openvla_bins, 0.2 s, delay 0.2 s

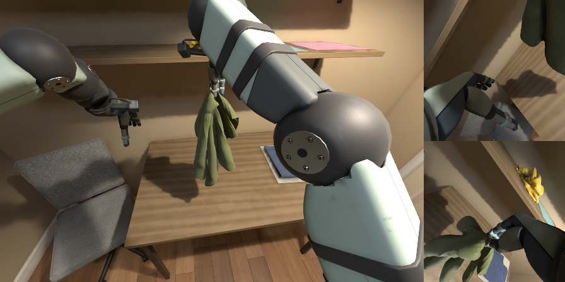R 7 -144 464, 0 79 62, -8 -61 79, 0, tips 13 29 105, 18 43 106, 4 40 106, -10 38 103. L -230 -25 452, 0 79 61, 8 61 -79, 81, tips 13 10 103, 18 -89 104, 3 -89 105, -11 -90 102. Base. Head -5 38. Camera 1513, 0 -78 -62

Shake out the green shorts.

128 128 129 128 128 128 0 128 128 128 128 128 128 128 128 128 128 128 128 128 128 129 128 128 128 255 128 128 128 128 128 128 128 128 128 128 128 128 128 128 128 128 128
